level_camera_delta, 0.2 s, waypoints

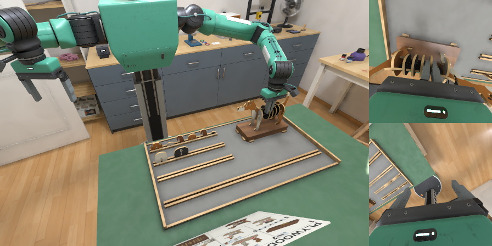R -426 296 504, 0 100 1, -100 0 7, 110. L 391 537 725, 0 100 0, -95 0 -33, 5. Base. Camera 687, -2 64 77, 100 3 0

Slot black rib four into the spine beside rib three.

R500500500500500500500 L500504500500500500495 B500500500
